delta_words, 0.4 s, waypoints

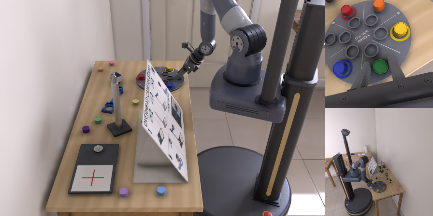R 83 866 1451, -58 80 19, 31 0 95, 40. Base. Camera 898, 0 60 80, 100 0 0

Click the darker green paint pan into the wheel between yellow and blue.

R right 6 up 16 away 19 tipaway 5 tipright 1 B500500500
